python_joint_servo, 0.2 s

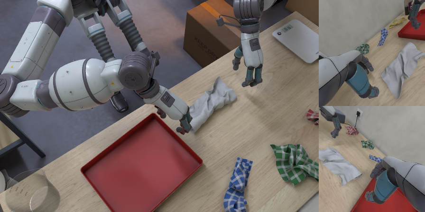R joints 112 55 -60 115 70 -79 36, 744 -183 956, -2 3 -100, 93 36 -1, 52, tips 21 22 153, 30 95 155, 6 94 154. L joints 116 52 -67 117 64 -81 49, 738 147 947, -1 -3 -100, -97 24 0, 59, tips 21 -18 154, 30 -97 155, 6 -97 155. Torso joints 279. Base. Camera 1069 -467 1790, -41 29 -87, 58 82 0
right.servo_j([1.949, 0.952, -1.046, 2.002, 1.216, -1.380, 0.627])
right.gripper.move(0.052)
right.move_thumb(0.021, 0.022, 0.153)
right.move_index(0.030, 0.095, 0.155)
right.move_middle(0.006, 0.094, 0.154)
left.servo_j([2.028, 0.908, -1.168, 2.049, 1.126, -1.409, 0.864])
left.gripper.move(0.059)
left.move_thumb(0.021, -0.018, 0.154)
left.move_index(0.030, -0.097, 0.155)
left.move_middle(0.006, -0.097, 0.155)
torso.move(0.279)
base.move(0.000, 0.000, 0.000)

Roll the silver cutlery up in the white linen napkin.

right.servo_j([1.942, 0.901, -1.051, 1.989, 1.200, -1.384, 0.655])
right.gripper.move(0.054)
right.move_index(0.030, 0.096, 0.154)
left.servo_j([2.022, 0.868, -1.170, 2.034, 1.112, -1.418, 0.897])
left.gripper.move(0.052)
left.move_thumb(0.021, -0.020, 0.154)
left.move_index(0.030, -0.093, 0.155)
left.move_middle(0.006, -0.093, 0.155)
